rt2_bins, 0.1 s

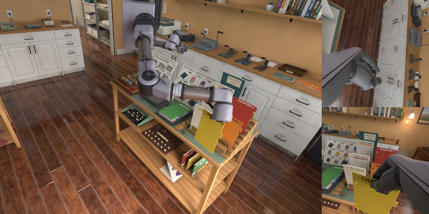R 419 -479 307, -19 49 -85, 81 57 14, 0, tips 15 40 124, 21 52 125, 5 51 125, -12 43 56, -28 40 50. L 403 513 354, 94 30 -19, 33 -57 75, 13, tips 15 -33 124, 22 -61 126, 5 -61 125, -11 -40 66, -27 -38 59. Base. Camera 94 -1236 867, 6 82 -56, 100 -1 8

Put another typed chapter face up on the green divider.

0 128 128 128 128 128 128 255 128 128 128 128 128 128 128 128 128 128 128 128 128 128 128 128 128 128 128 128 128 222 128 128 128 128 128 128 128 128 128 128 128 128 128 128 128 127 128 126
